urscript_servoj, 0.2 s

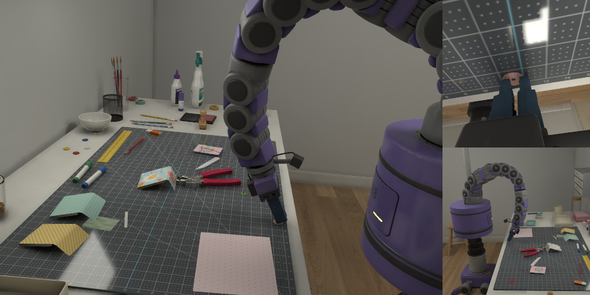R joints 35 22 -22 25 28 12 -27, 335 -146 23, -44 0 -90, 1 -100 -1, 9. Torso joints 147. Base. Camera 436 741 524, 6 -93 -35, -99 -9 7
servoj([0.6131, 0.3840, -0.3761, 0.4422, 0.4965, 0.2161, -0.4644])
rq_move(230)
set_torso([0.147])
set_base([0.000, 0.000, 0.0000])

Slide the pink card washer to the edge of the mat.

servoj([0.6158, 0.3869, -0.3772, 0.4436, 0.4949, 0.2137, -0.4631])
rq_move(229)
set_base([0.000, 0.000, 0.0002])
